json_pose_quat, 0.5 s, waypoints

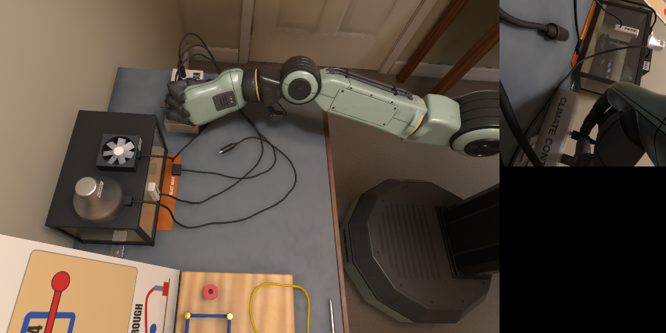R 911 -155 877, 71 -58 -40, 65 76 6, 0, tips 22 44 128, 24 67 131, 8 54 77, -14 51 68. Camera 795 263 1423, -7 -42 -90, -100 -1 8
{"arm": {"position": [0.911, -0.155, 0.877], "rotation": [0.523, 0.306, 0.778, -0.164], "gripper": 0.000, "thumb": [0.022, 0.044, 0.128], "index": [0.024, 0.067, 0.131], "middle": [0.008, 0.054, 0.077], "ring": [-0.014, 0.051, 0.068]}}

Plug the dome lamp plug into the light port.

{"arm": {"position": [0.911, -0.153, 0.857], "rotation": [0.519, 0.305, 0.781, -0.164], "thumb": [0.026, 0.066, 0.114], "index": [0.030, 0.046, 0.116], "middle": [0.008, 0.054, 0.076]}}
